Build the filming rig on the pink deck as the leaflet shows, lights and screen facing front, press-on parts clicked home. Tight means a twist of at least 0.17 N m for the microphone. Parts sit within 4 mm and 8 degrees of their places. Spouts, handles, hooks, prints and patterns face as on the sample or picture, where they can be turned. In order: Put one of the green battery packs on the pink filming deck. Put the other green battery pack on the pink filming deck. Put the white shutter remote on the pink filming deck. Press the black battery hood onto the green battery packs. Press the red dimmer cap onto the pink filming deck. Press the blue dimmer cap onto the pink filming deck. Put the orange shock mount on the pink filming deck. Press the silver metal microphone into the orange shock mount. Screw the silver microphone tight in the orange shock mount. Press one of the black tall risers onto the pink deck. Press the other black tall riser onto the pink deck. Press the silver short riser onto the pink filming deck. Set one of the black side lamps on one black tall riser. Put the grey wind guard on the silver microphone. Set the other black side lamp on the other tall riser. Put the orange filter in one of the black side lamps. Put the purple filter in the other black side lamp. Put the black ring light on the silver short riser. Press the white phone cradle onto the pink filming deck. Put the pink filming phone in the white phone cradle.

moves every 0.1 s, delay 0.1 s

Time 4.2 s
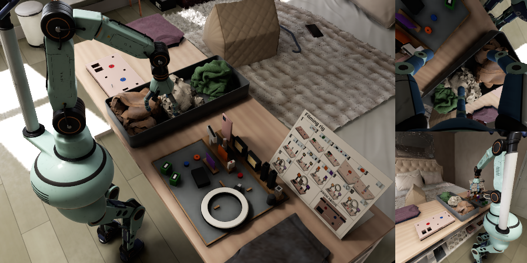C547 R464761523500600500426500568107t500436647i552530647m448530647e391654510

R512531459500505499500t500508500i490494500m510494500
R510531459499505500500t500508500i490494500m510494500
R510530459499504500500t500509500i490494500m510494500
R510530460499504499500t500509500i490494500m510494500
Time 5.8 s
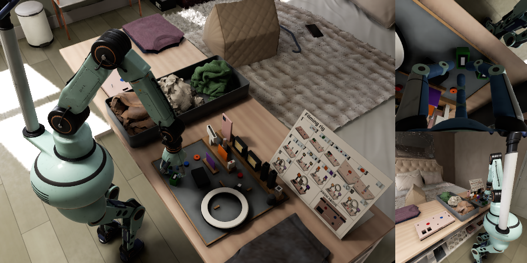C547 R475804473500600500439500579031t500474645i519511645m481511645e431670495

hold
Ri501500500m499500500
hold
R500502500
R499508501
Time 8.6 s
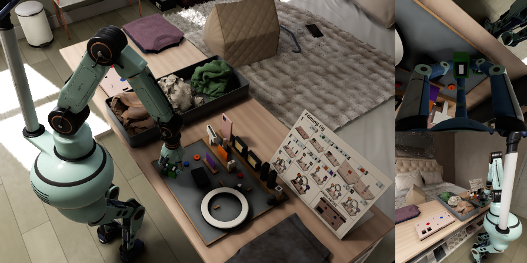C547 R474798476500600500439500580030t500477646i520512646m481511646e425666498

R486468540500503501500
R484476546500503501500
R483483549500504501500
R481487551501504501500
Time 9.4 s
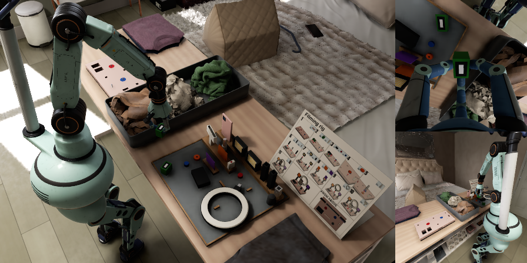C547 R460777515500600499448501586030t500477646i520512646m481511646e397656511

R482490551501504500500
R480490552501504500500
R479491552501504501500
R479492552501504501500
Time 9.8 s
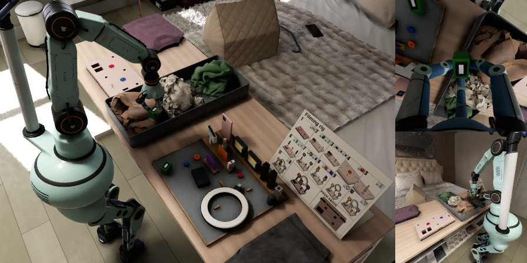C547 R452773537500600499454501589030t500477646i520512646m481511646e390655512

R477494550501504501500
R475495551501504500500
R474497550501504500500
R473498550501504501500
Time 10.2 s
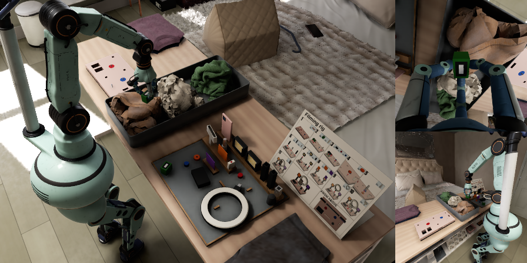C547 R442770558500600499459501591030t500477646i520512646m481511646e390655513

R471500549501504501500
R470501549501505501500
R469502547501505501500
R467504546501504501500
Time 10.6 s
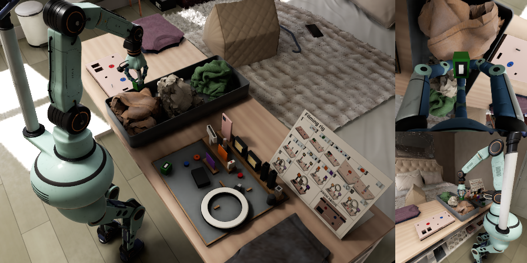C547 R430769579500600499465501594030t500477646i520512646m481511646e392656520

R466506545501504500500
R465507545501504500500
R464509544500504501500
R463510542500504501500i481486489m518490491
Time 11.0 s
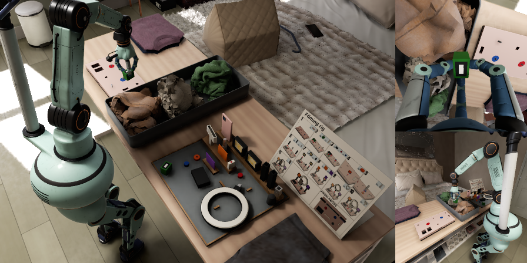C547 R416771598501600499471501596030t500477646i520512646m481511646e392660531

R462511541501504501500
R461512540501504501500
R461512540501504500500
R461512540501504500500
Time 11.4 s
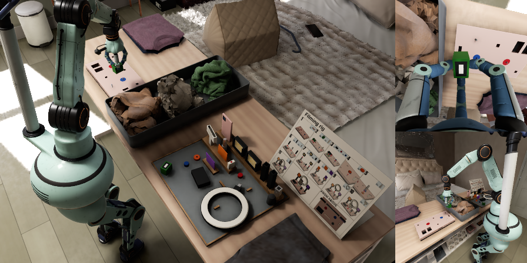C547 R399775616500600499477501597030t500477646i520511646m481511646e390666544

R461513540501504501500
R462513539501504501500
R462512539500504500500
R462513539500504500500
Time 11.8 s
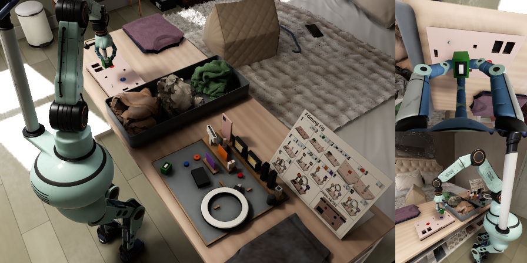C547 R383780633500600499483501599030t500477646i521511646m481511646e384674558

R462517539501503501500
R465522535501503501500
R472532528501503500500
R480539520501502500500
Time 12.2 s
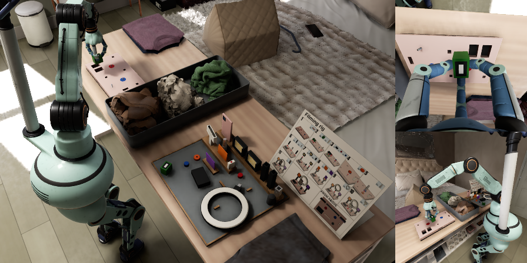C547 R367787649500600499489501599030t500477646i521511646m481511646e376688572

R489536512
R496528505
R500515501
hold
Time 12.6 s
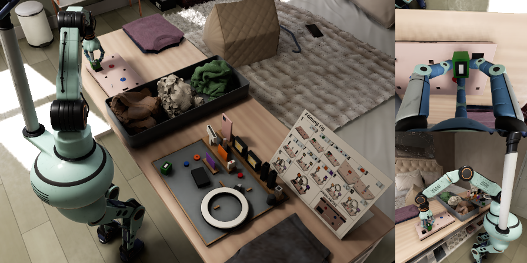C547 R361802655500600499490501600030t500477646i521511646m481511646e372699579

R500500500
hold
R500500499500501500500
hold
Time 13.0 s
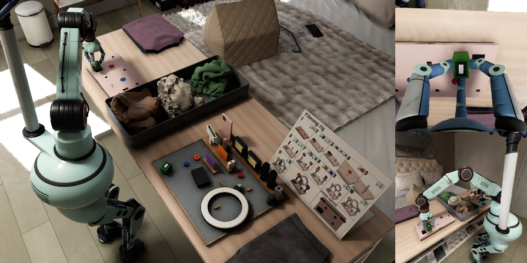C547 R361803655500600500490500600030t500477646i521511646m481511646e372700580

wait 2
R501500501
R503501502m516489491
R504502503500501501500
R504503503
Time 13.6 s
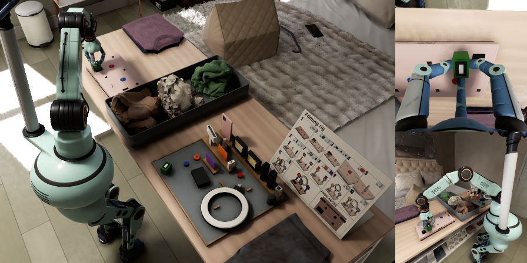C547 R362803655500600500491500600030t500477646i521511646m481511646e373700580

R505503503500501501500
R504503502
R502504501
R501505500
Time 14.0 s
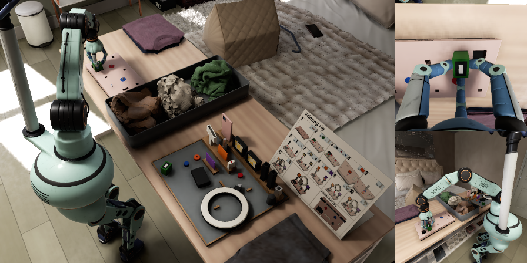C547 R364805657498600500493500600030t500476646i520511646m481510646e374702581

R500505500
R500505500
R500505500
R500505500
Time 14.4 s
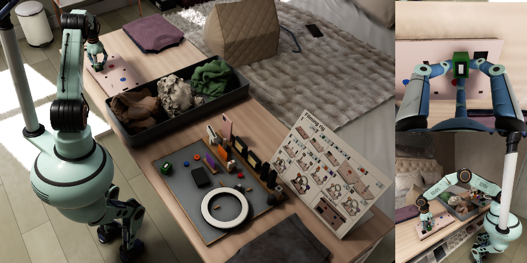C547 R364807657498600500493500600030t500476646i520511646m481511646e374703581

R500506500
R500506500
R500505500
R500505500
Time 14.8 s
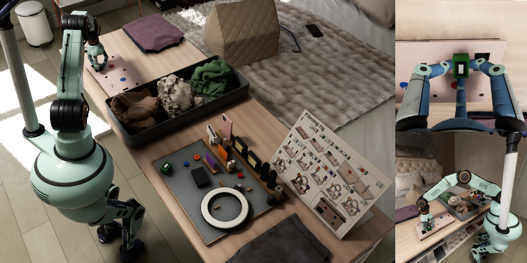C547 R364810657498600500493500600030t500476646i520511646m481510646e374704582

R500505500
R500500500
Rt501516493m516491492
R500500500
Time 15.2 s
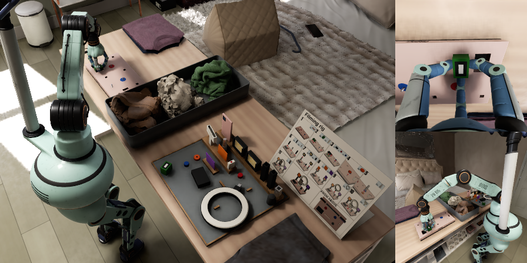C547 R364810657498600500493500600030t500476646i520511646m481510646e374705582

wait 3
Rt501513495i484489492m513492494
Rt500505498i494496497m505497498
Rt500499500i501500500m499500500
Rt500497500i502501500m498501500
Rt500495500i504502500m496502500
Rt500486500i512507500m487508500
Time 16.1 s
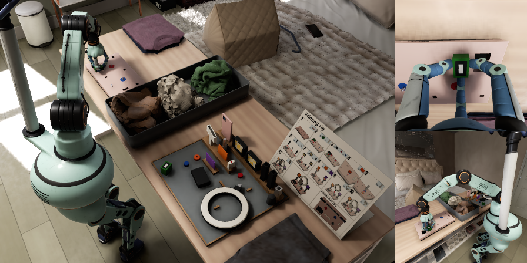C547 R364810657498600500493500600034t500474646i523512646m479511646e374705582

Ri512508500
Rt500492500i508506500
Ri503502500
hold
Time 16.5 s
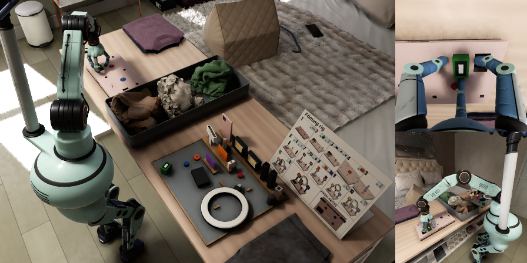C547 R364810657498600500493500600060t500461646i533519647m468518646e374705582

R500499500
R500491500
R500480499
R503468494
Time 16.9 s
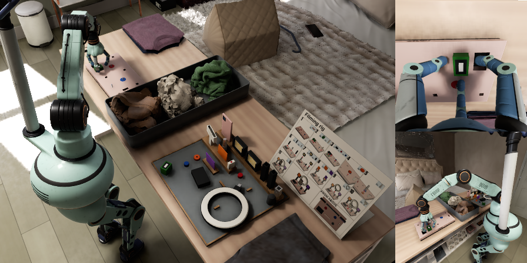C547 R364808657498600500493500600061t500461646i534519647m467519646e374704582

R509460487
R517462475500501500500
R524471464
R527480459
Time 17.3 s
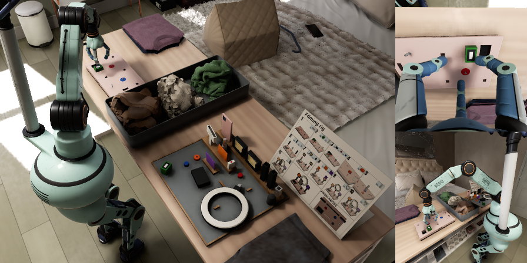C547 R369792649498600501493499600061t500461646i534519647m467519646e377691574

R529484457499501500500
R529486456
R529486456499501500500
R530486455
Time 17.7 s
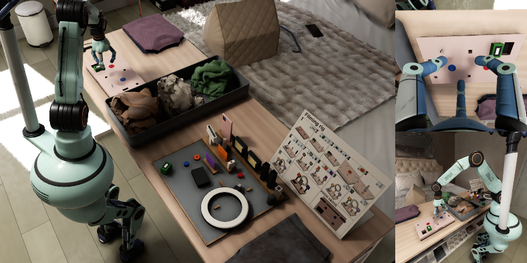C547 R381785630498600500494499600061t500461646i534519647m467519646e383676560

R530486456500501499500
R529487457
R529487456499501500500
R529488455
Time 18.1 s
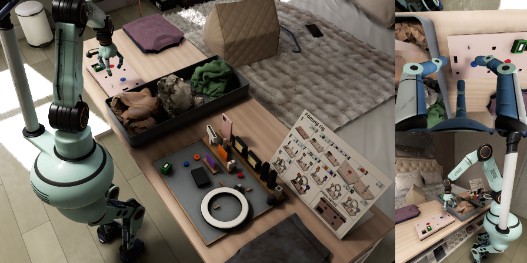C547 R394780611499600501496499600061t500461646i534519647m467519646e388665543

R529490455499501499500
R529492455499501499500
R529493454
R528494454499501500500
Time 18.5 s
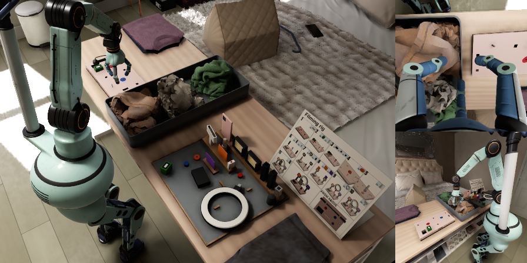C547 R406775591499600501497499600061t500461646i534519647m467519646e390658527

R528495454
R528497454
R528499453499501499500
R528500453
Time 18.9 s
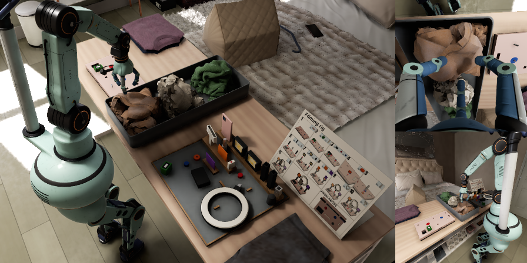C547 R418774570498600501498499600061t500461646i534519647m467519646e387655514

R528502453
R527504453499501500500
R527505453
R527506452499501499500
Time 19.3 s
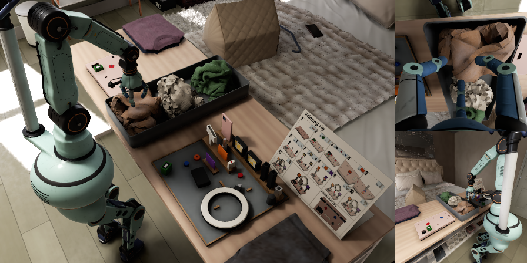C547 R431775547498600501499499600061t500461646i534519647m467519646e383653507

R526508452
R526509453499501499500
R526510453
R526511452
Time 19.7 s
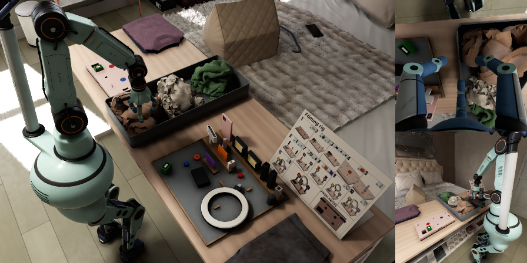C547 R440778529499600501501499600061t500461646i534519647m467519646e384653508

R526511452499501499500
R526511452
R526511451
R526515452498501500500
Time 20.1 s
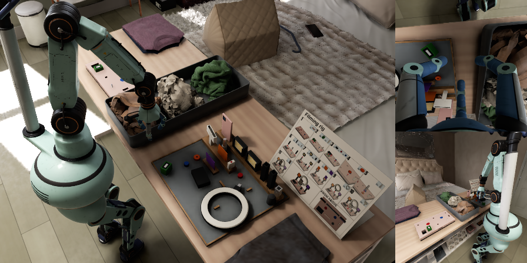C547 R451783508499600501501499600061t500461646i534519647m467519646e393655510

R524521456
R520531464
R515539473
R509537484
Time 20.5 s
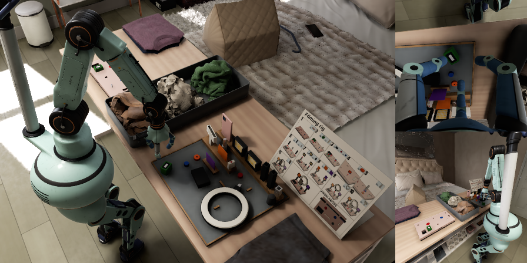C547 R459794491498600500502500600061t500461646i534519647m467519646e410659506

R504528494
R501516498
hold
hold
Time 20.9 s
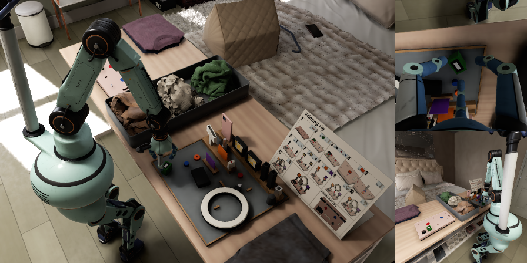C547 R461804488498600500502500600061t500461646i534519647m467519646e423665503

hold
hold
R502509501500501499500
R504518502
R503522501501500499500
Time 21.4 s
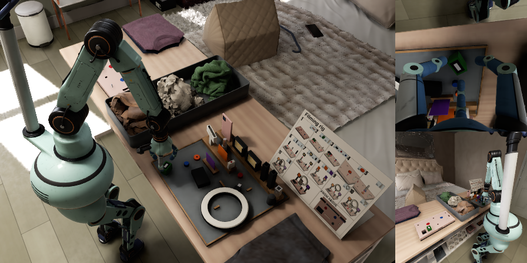C547 R462806488499600500503500600061t500461646i534519647m467519646e424666503

R501520500
R500512500
hold
hold
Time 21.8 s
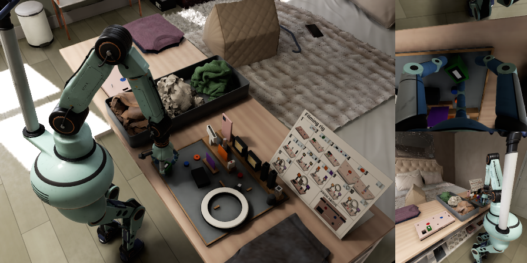C547 R462813488500600500503500600061t500461646i534519647m467519646e431670502

R500500500
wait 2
Rt500505500i496498500m504498500
hold
Rt500505500i496498500
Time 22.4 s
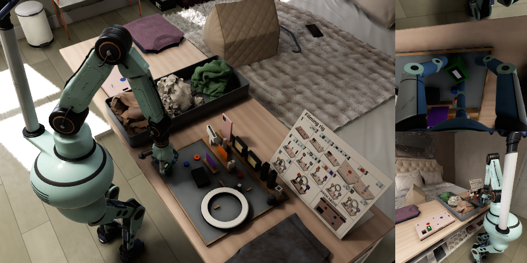C547 R462813488500600500503500600057t500464646i532518647m468518646e431670502

Rt500505500i496498500m503498500
Rt500505500i496498500m503498501
Rt500499500i496498500m500500501
Rt500499500i496498500m499500500
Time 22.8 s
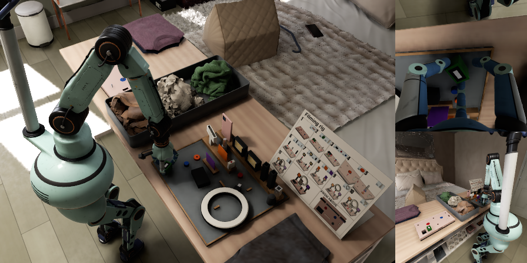C547 R462813488500600500503500600049t500468647i527516647m471517647e431670502

Ri496498500
Ri496498500
Ri496498500
Ri496497500
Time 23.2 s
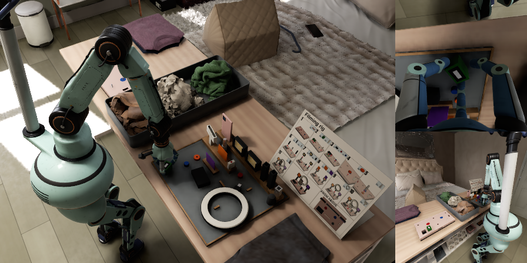C547 R462813488500600500503500600047t500467647i523513647m470518647e431670502

Ri496497500
Ri496497500
Ri496498500
Ri496498500
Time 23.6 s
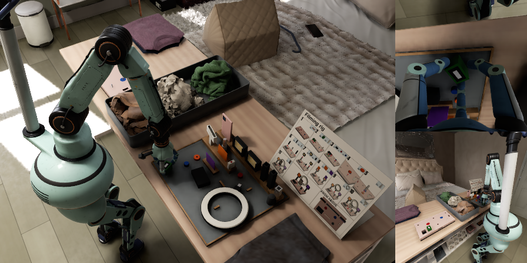C547 R462813488500600500503500600044t500467647i519510647m470518647e431670502

Ri496498500
Ri496498500
Ri496498500
Ri495497500
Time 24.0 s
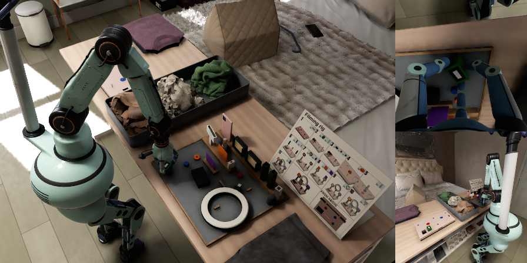C547 R462813488500600500503500600041t500467647i514508647m469518647e431670502

Ri495497500
Ri495497500
Rt500501500i499499499m501500500
Rt500507498i492496495m509495498
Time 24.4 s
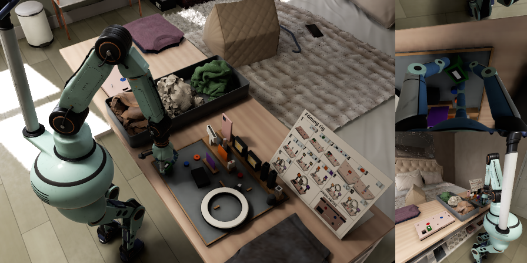C547 R462813488500600500503500600037t500467647i510506647m469518647e431670502

Rt500512496i487493491m515491495
Rt500510497i489494493m513493496
Rt500511497i488493493m513492495
R500498500m514492495
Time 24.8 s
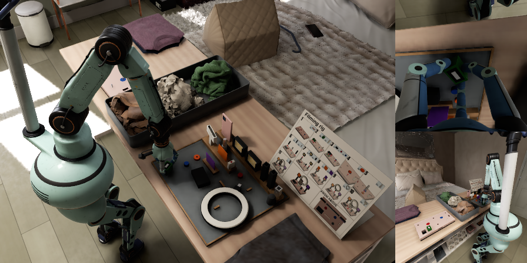C547 R462813488500600500503500600032t500469646i508504645m472517646e431670502

R500489500i488493493m514491495
R500477501t500511496
R498463503t500512496i488493492
R496452506t500513495i487493491m516490493
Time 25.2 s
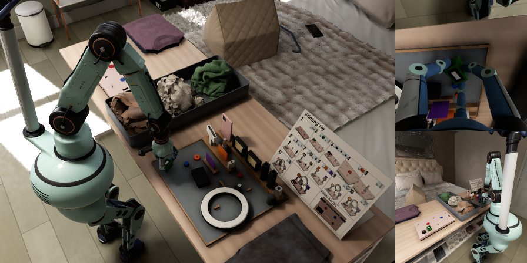C547 R462806489500600500503500600032t500469646i508504645m472517646e427667502

R492448513500501500500t500514495i485491490m518489493
R487452522500502500500t500515494i484491489m519488492
R482461532500502501500
R478469539500502501500
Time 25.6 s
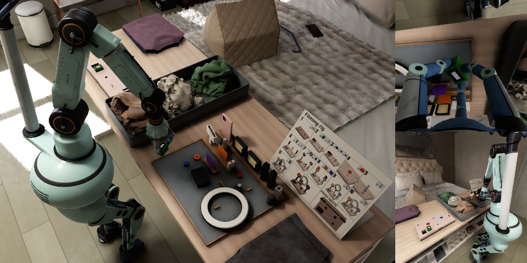C547 R458785496501600500505500600031t500470646i507504645m472517646e405657507

R475478544500503501500
R473486547501503501500
R473490548501503500500
R472491549501503500500
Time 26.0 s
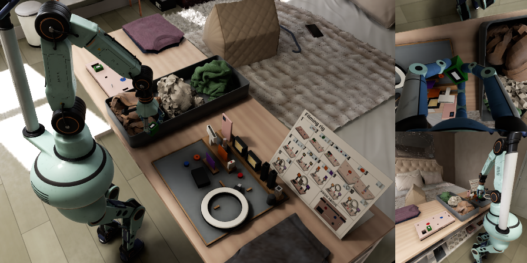C547 R447776515501600499509501600031t500470646i507504645m472517646e386654509

R472491549501503501500
R472492550501504501500
R472492550501504501500
R471493550502503501500
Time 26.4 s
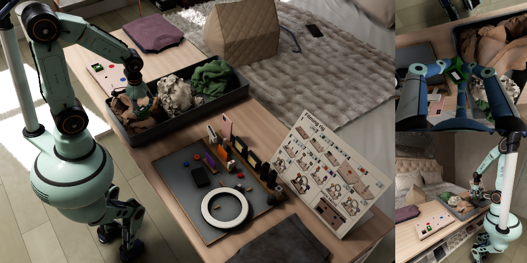C547 R435772536501600499514501599031t500470646i507504645m472517646e378653505

R471494550502503501500
R471495550501503501500
R471497550501503501500i485491490m518487492
R471499550501503501500
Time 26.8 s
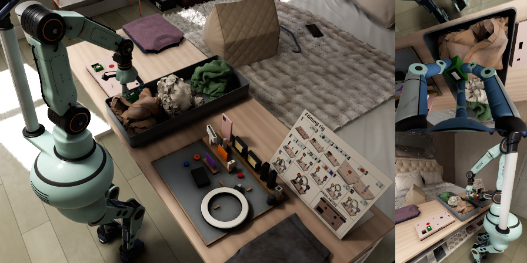C547 R423770557501600500519500598031t500470646i507504645m472517646e380653503

R470500551501503501500
R470502551501503501500
R470504551501503501500
R470505550501504501500
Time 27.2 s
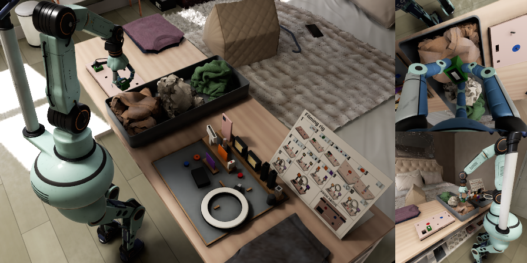C547 R410770578501600500524500597031t500470646i507504645m472517646e386654512

R469506549501504501500
R470508549501503501500
R470510549501503501500
R469512549501503501500
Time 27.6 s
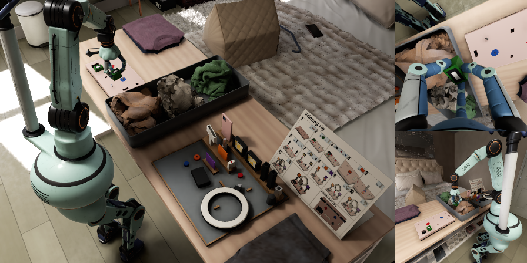C547 R398772599501600500529500596031t500470646i507504645m472516646e388658528

R470513548501503501500
R470514548501503501500i487492491m519486491
R470516548501503500500
R470517548501503500500
